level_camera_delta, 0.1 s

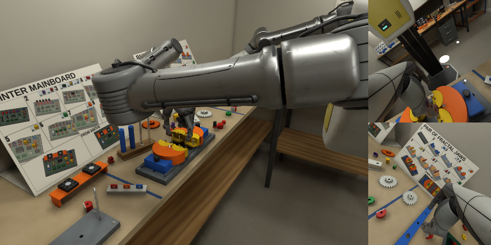R 240 420 1291, 0 100 -1, -94 0 33, 22, tips 14 23 134, 16 77 135, 7 47 80, -11 44 71. L -20 423 755, -3 100 -4, -87 -1 50, 37, tips 12 -13 134, 16 -85 135, 7 -47 80, -11 -43 71. Base. Camera 533, 0 45 89, 100 0 0

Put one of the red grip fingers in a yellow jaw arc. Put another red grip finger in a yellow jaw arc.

R521519543501504499500t500500500i500499500m500500500r500500500 L467488470500482499487t502491500i500507500m500500500r500500500 B500500500
